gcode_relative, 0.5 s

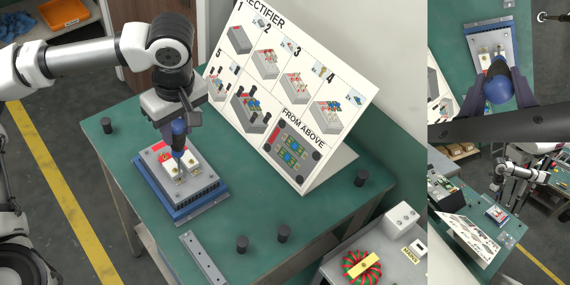R 562 222 238, -2 1 -100, -96 -26 1, 33. Base. Camera 429 -288 906, 23 55 -80, 93 -38 0

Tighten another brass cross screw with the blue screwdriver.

G91 G1 X-3.6 Y0.8 Z-0.1 A-0.8 B0.0 C-62.3 S24.0
